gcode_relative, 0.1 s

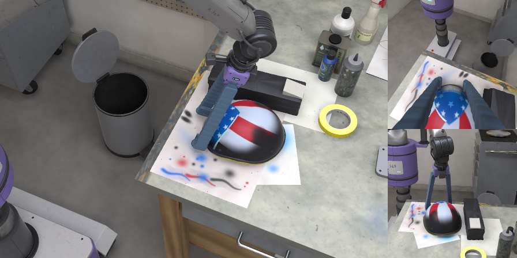R 612 405 854, -28 -8 -95, -29 96 0, 94. Camera 940 -399 2094, -23 52 -82, 92 40 0

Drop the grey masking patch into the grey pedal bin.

G91 G1 X-3.0 Y-0.9 Z2.0 A0.0 B0.0 C0.0 S90.8
